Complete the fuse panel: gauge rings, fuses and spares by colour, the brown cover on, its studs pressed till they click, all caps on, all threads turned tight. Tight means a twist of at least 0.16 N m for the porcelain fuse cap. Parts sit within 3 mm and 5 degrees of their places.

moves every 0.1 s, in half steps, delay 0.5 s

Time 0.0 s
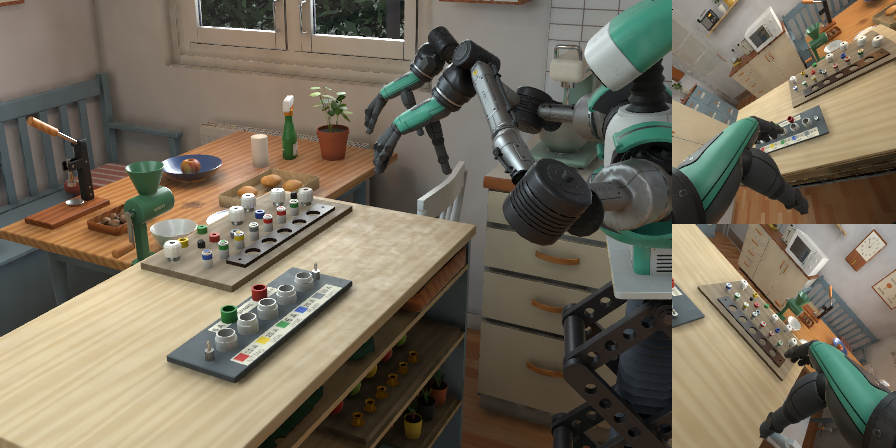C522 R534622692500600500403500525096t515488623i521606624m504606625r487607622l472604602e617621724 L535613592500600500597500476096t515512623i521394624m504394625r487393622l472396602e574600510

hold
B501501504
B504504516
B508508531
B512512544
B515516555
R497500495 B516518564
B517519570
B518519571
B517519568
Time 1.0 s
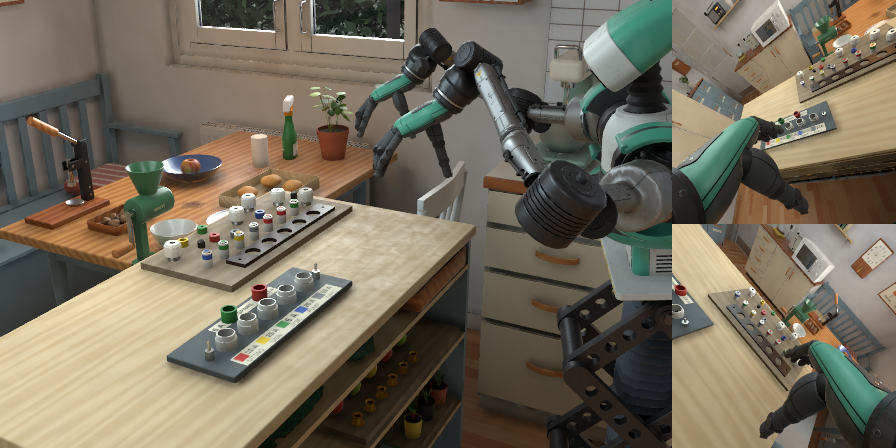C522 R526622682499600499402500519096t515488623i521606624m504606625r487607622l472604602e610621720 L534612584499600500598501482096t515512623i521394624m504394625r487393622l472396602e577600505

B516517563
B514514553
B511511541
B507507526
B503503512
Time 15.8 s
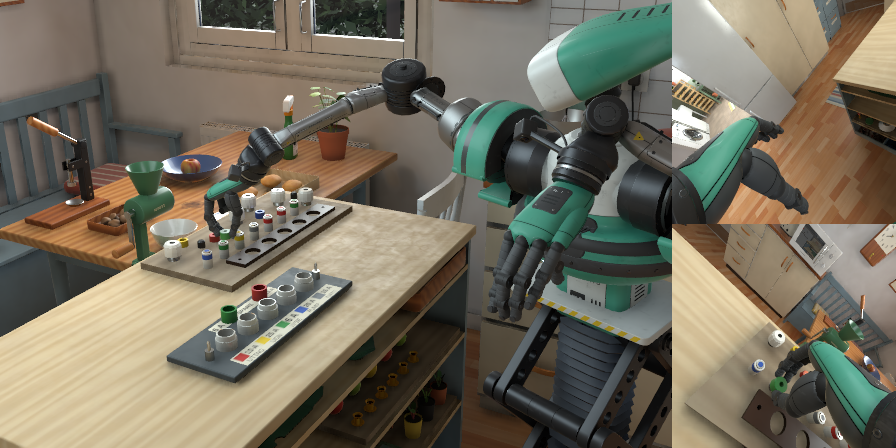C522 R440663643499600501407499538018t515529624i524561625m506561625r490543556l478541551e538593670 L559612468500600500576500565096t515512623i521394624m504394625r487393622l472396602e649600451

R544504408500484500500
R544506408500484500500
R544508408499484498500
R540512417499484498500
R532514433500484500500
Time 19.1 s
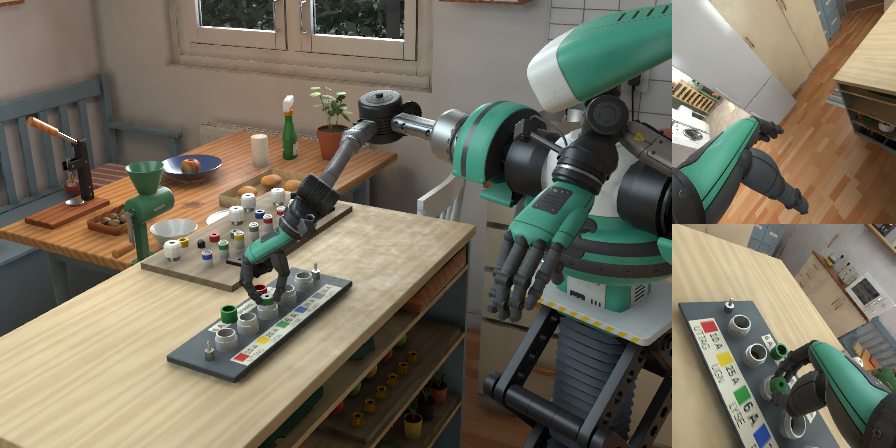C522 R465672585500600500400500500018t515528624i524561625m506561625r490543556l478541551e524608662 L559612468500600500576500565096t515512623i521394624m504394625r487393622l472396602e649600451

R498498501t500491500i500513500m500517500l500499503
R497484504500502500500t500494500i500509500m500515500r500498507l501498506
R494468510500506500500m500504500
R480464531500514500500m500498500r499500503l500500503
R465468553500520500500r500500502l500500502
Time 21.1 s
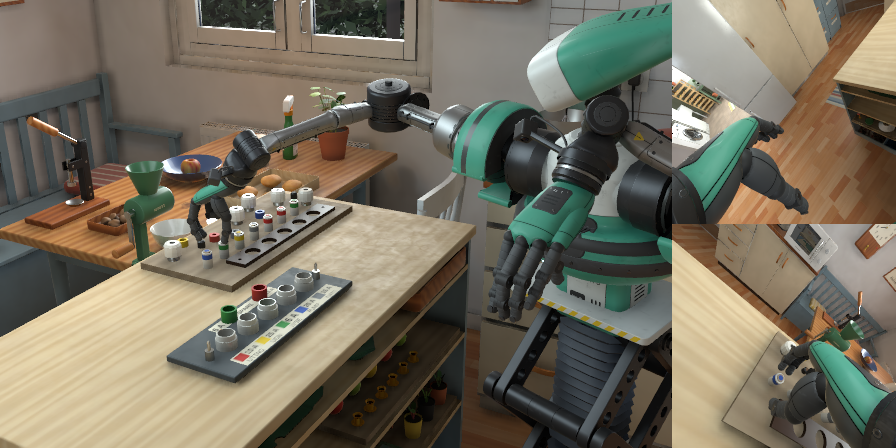C522 R432661635500600500413500549044t515517624i524576625m506576625r490540566l479540559e528603665 L559612468500600500576500565096t515512623i521394624m504394625r487393622l472396602e649600451

R460514560501524502500
R472514540504520503500
R481514524504516503500
R490508510
R496502502
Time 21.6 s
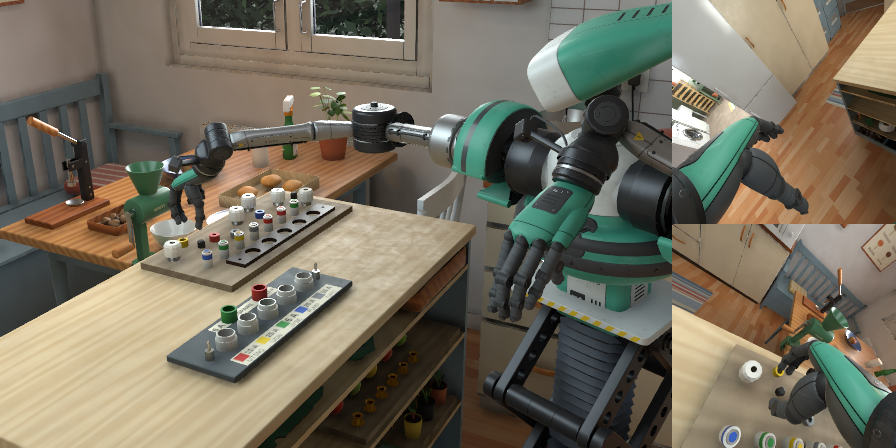C522 R416662659501600499427501568044t515517624i524576625m506576625r490540566l479540559e519615657 L559612468500600500576500565096t515512623i521394624m504394625r487393622l472396602e649600451

hold
hold
R502518499t500505500i500496500m500496500
R504538498
R502546499i500496500m500496500
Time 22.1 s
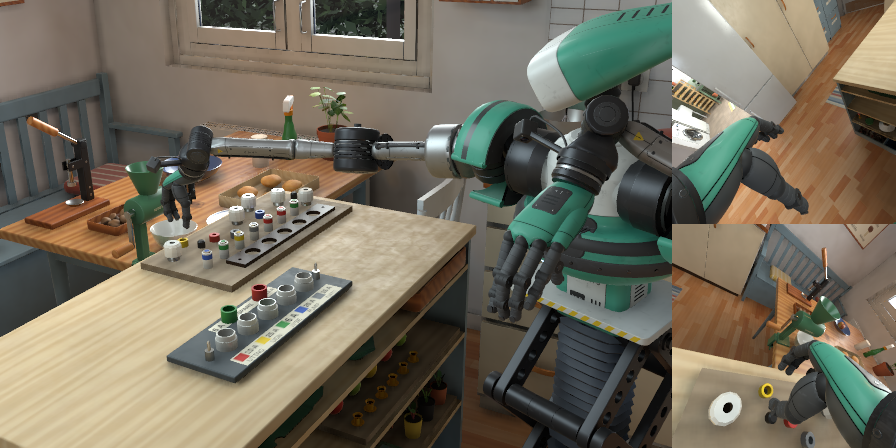C522 R410666669500600499438501579044t515517624i524576625m506576625r490540566l479540559e511621644 L559612468500600500576500565096t515512623i521394624m504394625r487393622l472396602e649600451

R502544499t500503500i500496500m500496500
R502534499t500503500i500496500m500496500
R500522500t500503500i500496500m500496500
R500510500t500504500i500496500m500496500
Rt500504500i500496500m500496500
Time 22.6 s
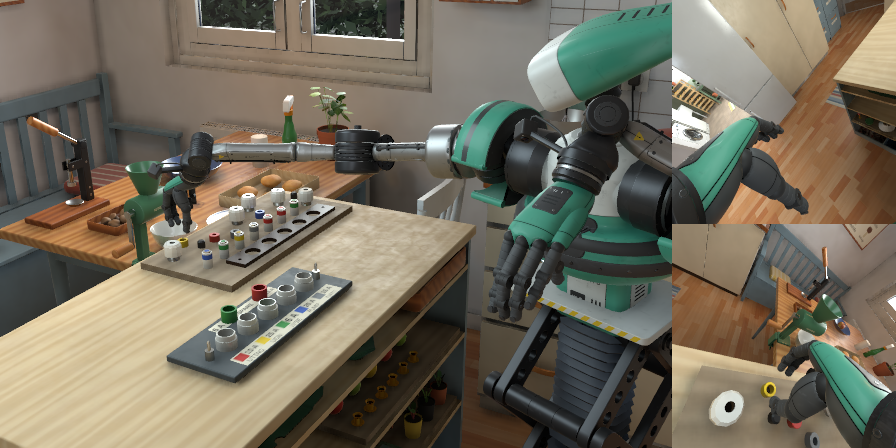C522 R410672669500600500438500579036t515521624i524572625m506573625r490540566l479540559e511623644 L559612468500600500576500565096t515512623i521394624m504394625r487393622l472396602e649600451

Rt500504500i500496500m500496500
Rt500504500i500496500m500496500
Rt500504500i500496500m500496500
Rt499500500i500499500m500501500
R500498500t500505498i500499499m500499499
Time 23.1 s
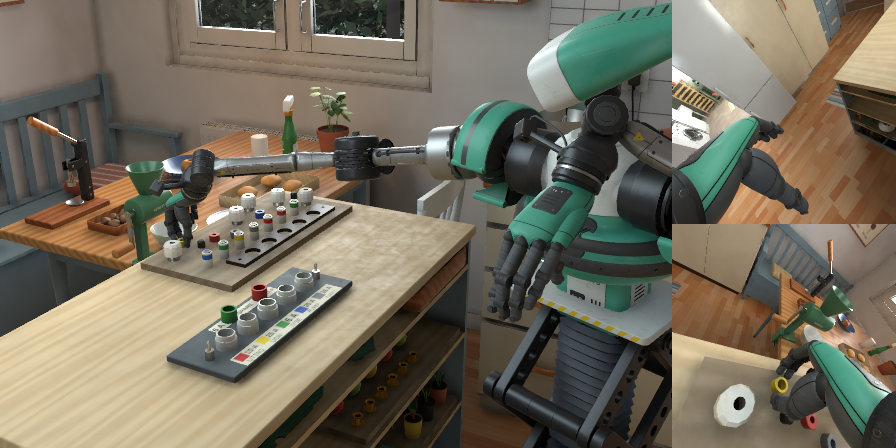C522 R410679669500600500438500579026t515526624i524566625m506567625r490540566l479540559e511625644 L559612468500600500576500565096t515512623i521394624m504394625r487393622l472396602e649600451

R502488499t501509497i499497498m500496498r500500498l500500498
R503476496500496500500t501512497i499495499m500494498r500500497
R510466481500486500500t501510498i499495499r500500497l501500497
R519460460500478500500r500500497
R531460436500476500500r500500497l501501498
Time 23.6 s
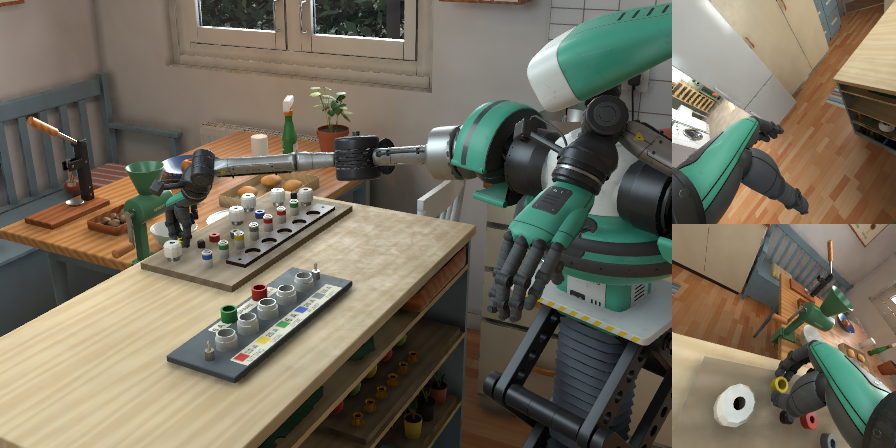C522 R410678669500600500438500579021t515528625i524562625m506564625r490540566l479540559e511625644 L559612468500600500576500565096t515512623i521394624m504394625r487393622l472396602e649600451

R541464415499474498500r500500497l500500498
R547472405498474496500r500500497l500500498
R547480402497474499500
R548486399497474499500r500501498l500501498
R548488399498474496500
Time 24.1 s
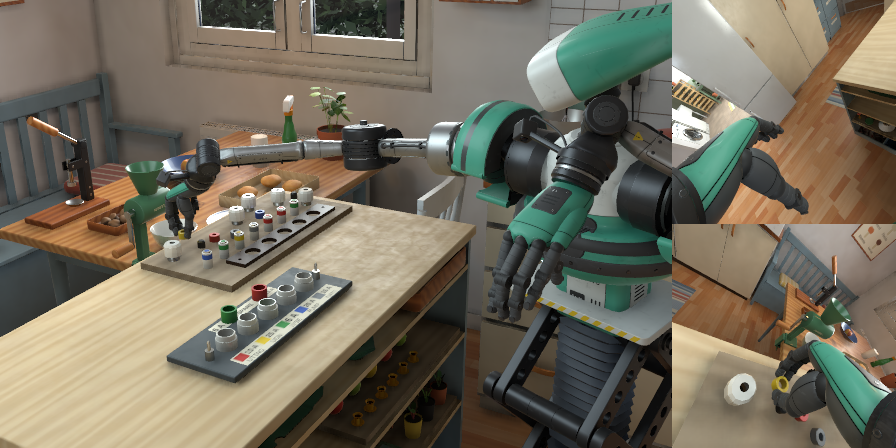C522 R413671663499600501430499571018t515530624i524562625m506564625r490540562l479540556e515621651 L559612468500600500576500564096t515512623i521394624m504394625r487393622l472396602e649600451

R548488399498476496500
R548490399497476499500r499501499l500501498
R546494400497474499500
R546496400499474498500
R547498398499474498500r500501499
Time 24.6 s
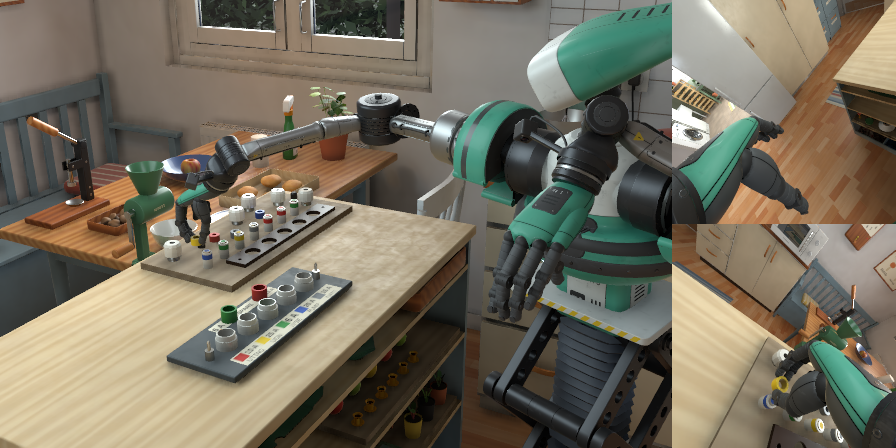C522 R425664637499600501415499552018t515530624i524562625m506564625r491540558l479540553e523609661 L559612468500600500576500565096t515512623i521394624m504394625r487393622l472396602e649600451

R548500399499474498500
R548502399499474498500
R546504400498474501500
R546508403498476501500
R545510406499476498500e477538469
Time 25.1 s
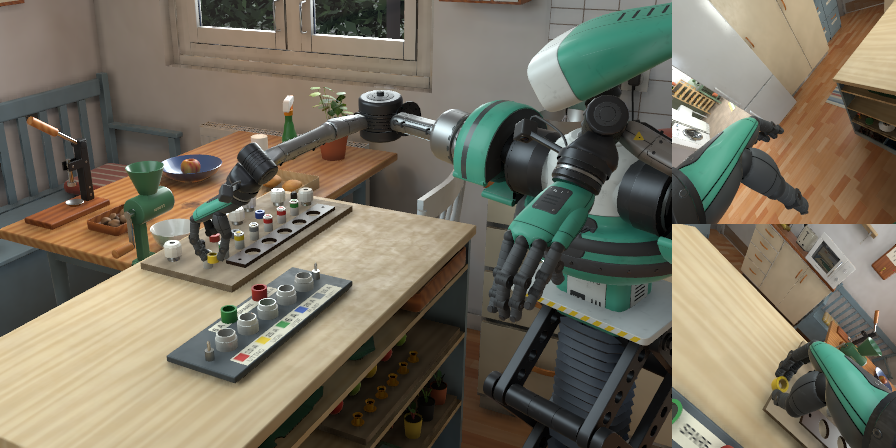C522 R438662610500600501405500531018t515530624i524562625m506564625r490541557l478542551e524607662 L559612468500600500576500565096t515512623i521394624m504394625r487393622l472396602e649600451

R539512420499474498500e480528472
R531514438500476500500e486522478
R519518460500482500500
R509514479497486499500
R505510493
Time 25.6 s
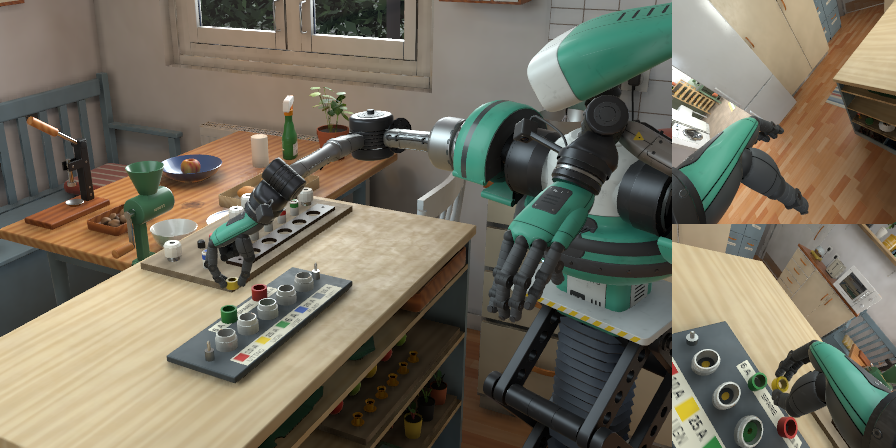C522 R451664583500600500400500508018t515530624i524562625m506564625r490542556l478542551e519616657 L559612468500600500576500565096t515512623i521394624m504394625r487393622l472396602e649600451

R502504499500498500500
R500500500
hold
hold
R503502501499500503500
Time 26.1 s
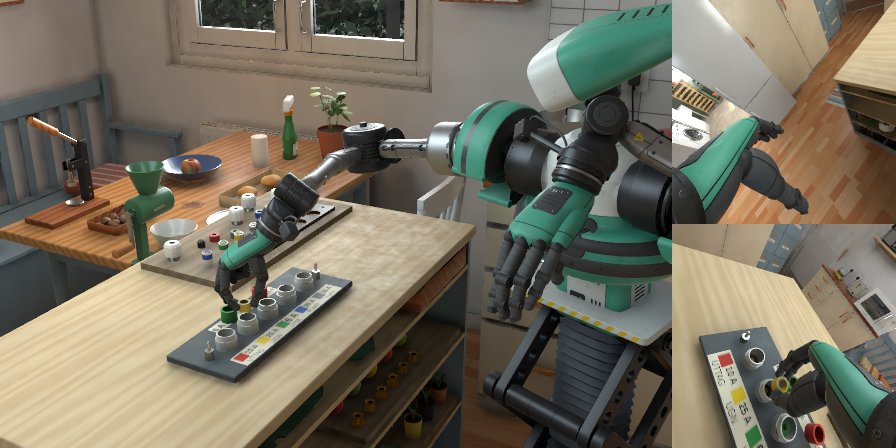C522 R457668570500600500401500490018t515530624i524562625m506564625r490542556l478542551e516622652 L559612468500600500576500565096t515512623i521394624m504394625r487393622l472396602e649600451

R507506501500500504500
R504510500
R502512499
R500512500
R500510500
R500508500
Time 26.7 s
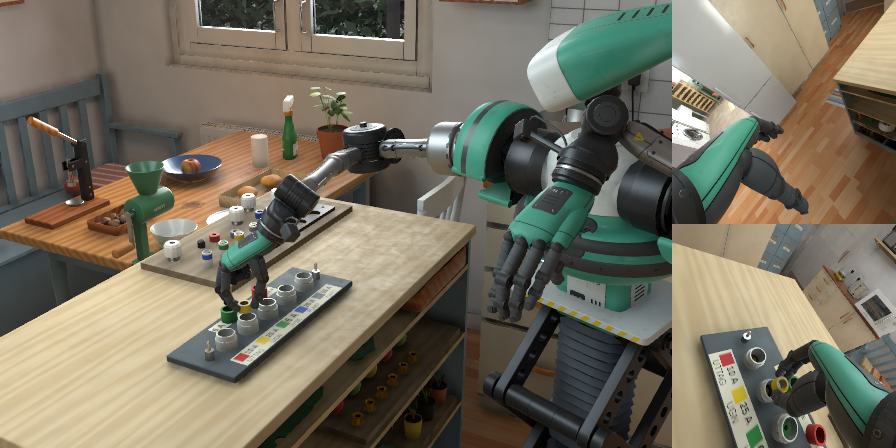C522 R457668570499600500401499490018t515530624i524562625m506564625r490542556l478542551e516622652 L559612468500600500576500565096t515512623i521394624m504394625r487393622l472396602e649600451

R500506500
hold
hold
R501502502t501507498i499497499m500496498r500501500
Rt500502500i500499500m500498500
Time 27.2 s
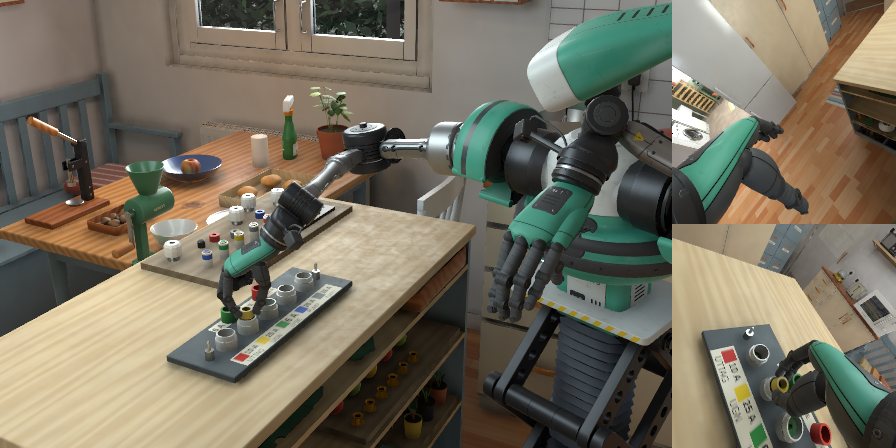C522 R457671570498600500401498490018t515530624i524562625m506564625r490542556l478542551e516622652 L559612468500600500576500565096t515512623i521394624m504394625r487393622l472396602e649600451

Rt500499500i500501500m500501500r500499500
Rt500499500i500501500m500502500r500499500
Rt500499500i500502500m500503500
Rt500498500i500503500m500503501
Rt500495500i500507500m500507501r500500501l500499501
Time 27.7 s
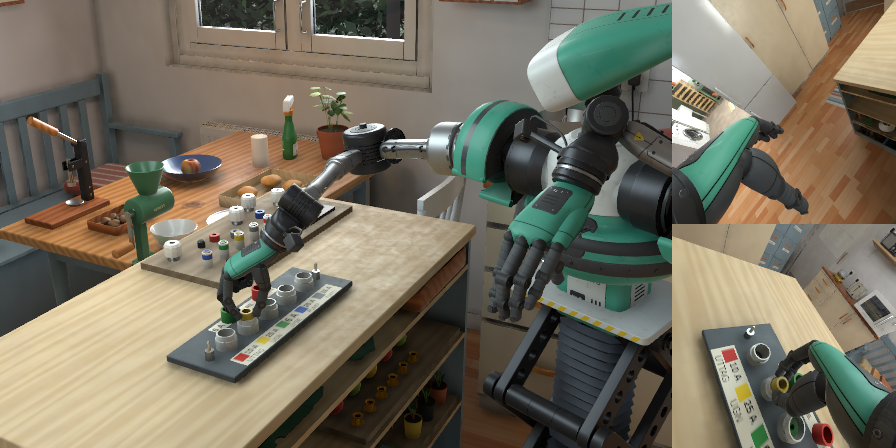C522 R457672570498600500401498490018t515530624i524562625m506564625r490542556l478542551e516622652 L559612468500600500576500565096t515512623i521394624m504394625r487393622l472396602e649600451

R500498500t500490500i500511500m500513501r500498503
R498484501500502500500t500492500m500514501r500499506l500499504
R495466507500508500500m500506500
R481460528500518500500i500502500m500499500r500500503l501499506
R466462550500528500500r500500502
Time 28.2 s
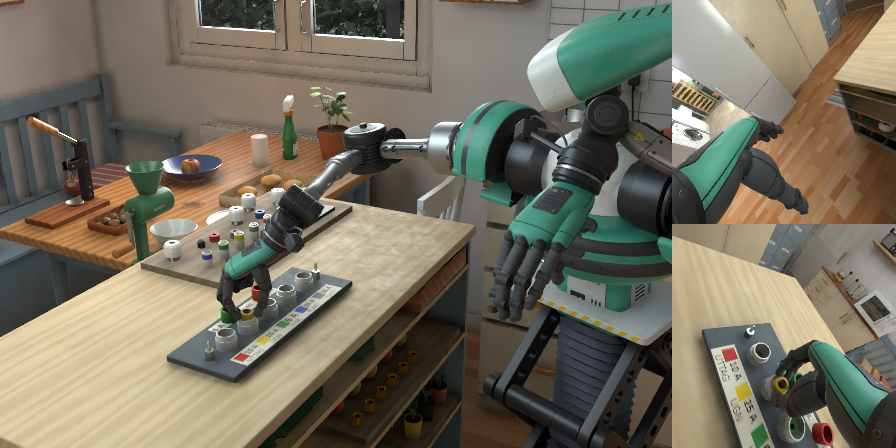C522 R458672570498600500401498490023t515527624i524564625m506565624r490542556l478542551e516622652 L559612468500600500576500565096t515512623i521394624m504394625r487393622l472396602e649600451

R451470569500534500500r500500502l501499504
R443476580500534500500r500500502l500500502
R441482584500532500500r500500502l500500501
R440488587500532500500r500500502
R440492587500534500500
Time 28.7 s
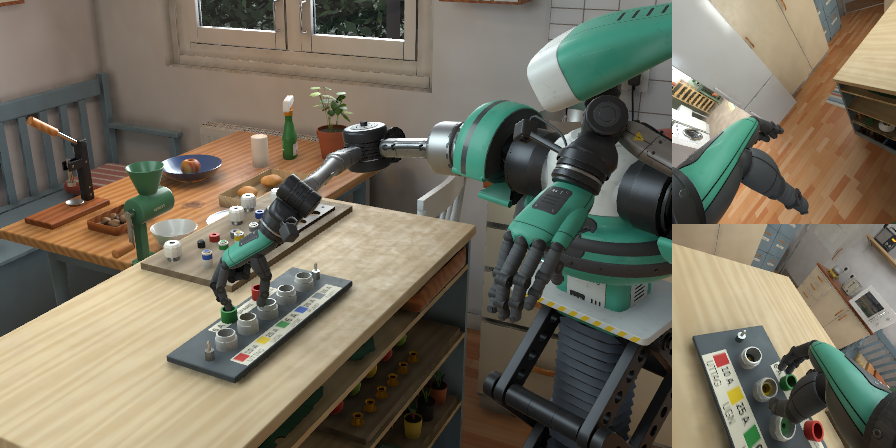C522 R456667573498600500400498497044t515518624i524575625m506578625r490540562l478540556e516621653 L559612468500600500576500565096t515512623i521394624m504394625r487393622l472396602e649600451

R440494587501534502500
R441498586501534502500
R441502586500534500500
R440504587500532500500
R441508584501532502500
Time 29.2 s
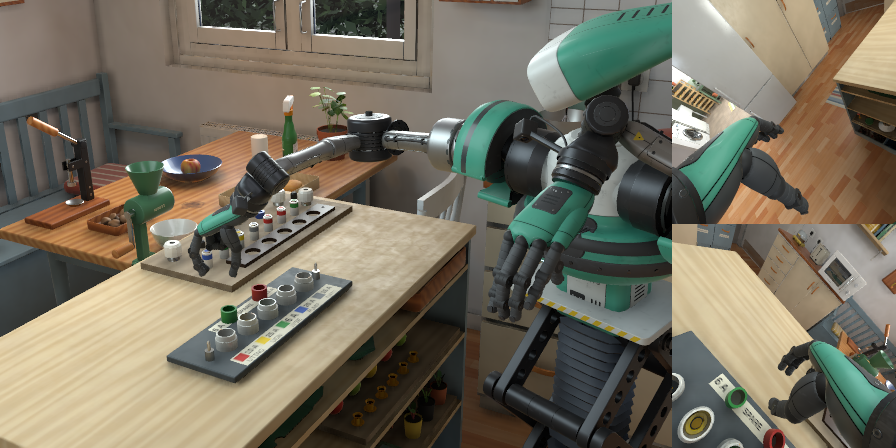C522 R441661595499600500404499527043t515518624i524576625m506576625r490540566l479539559e518617656 L559612468500600500576500565096t515512623i521394624m504394625r487393622l472396602e649600451

R448512573503534501500
R459514558503532501500
R473516539501526502500
R484516525501522502500
R492510511
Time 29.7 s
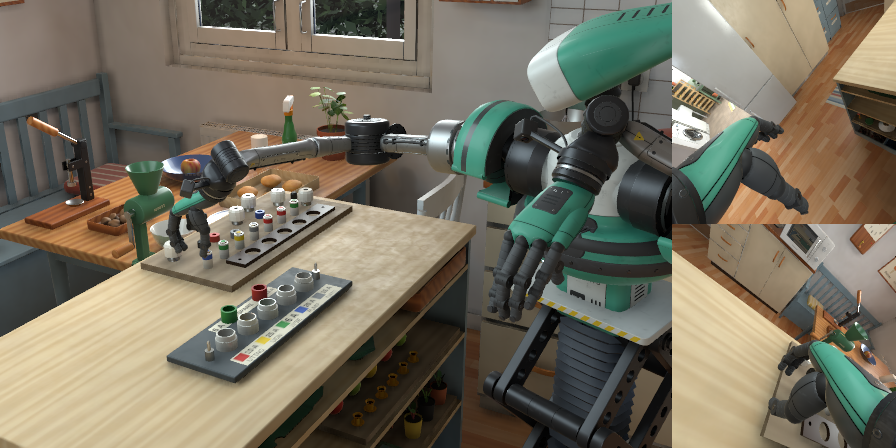C522 R424661618500600499417500556043t515518624i524576625m506576625r490540566l479539559e516619653 L559612468500600500576500565096t515512623i521394624m504394625r487393622l472396602e649600451

hold
hold
B499500499
B492498489
B481495472
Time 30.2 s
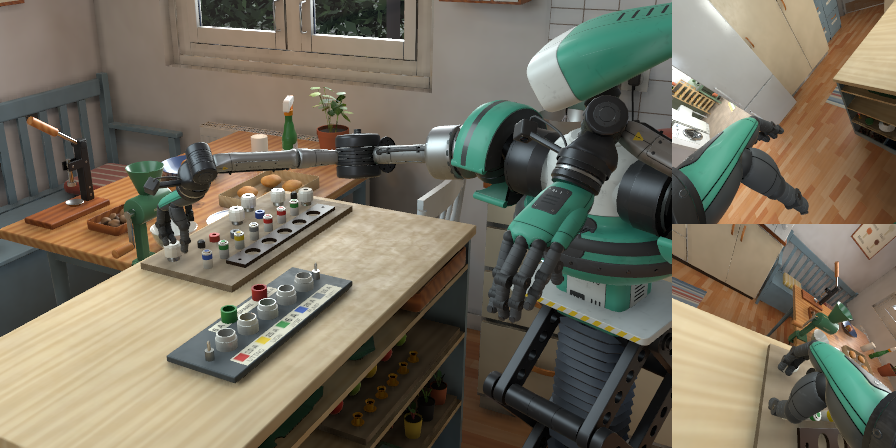C522 R415665633500600499436501577043t515518624i524576625m506576625r490540566l479539559e511624644 L559612468500600500576500565096t515512623i521394624m504394625r487393622l472396602e649600451

B470493457
B465493450
B468494454
R503498498500500500500 B478495467
R495500486
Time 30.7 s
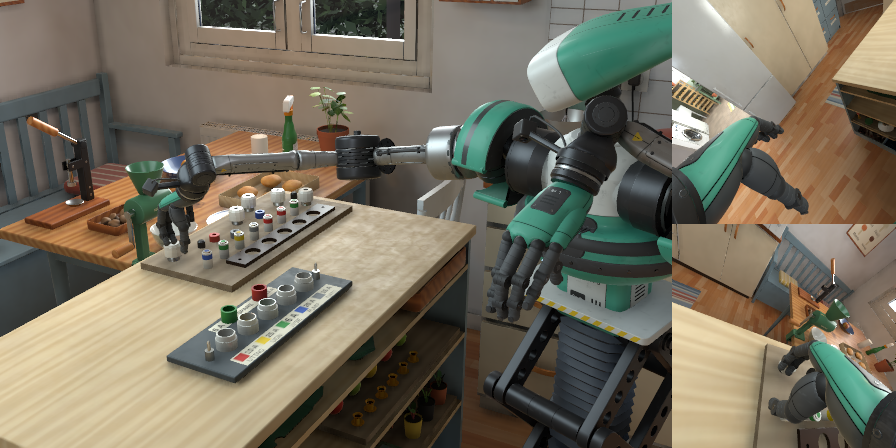C522 R416666636500600501437500578043t515518624i524576625m506576625r490540566l479539559e513624646 L558613469500600500577500563096t515512623i521394624m504394625r487393622l472396602e648600452

hold
hold
hold
hold
hold
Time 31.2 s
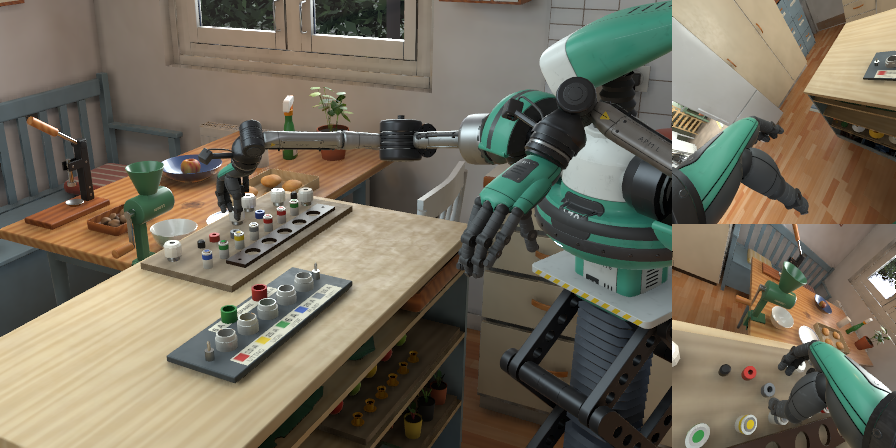C522 R440665681499600499451500587043t515518624i524576625m506576625r490540566l479539559e536624674 L555611494499600499586501551096t515512623i521394624m504394625r487393622l472396602e639600461

hold
hold
hold
hold
R502518503t500504500i500497500m500496500
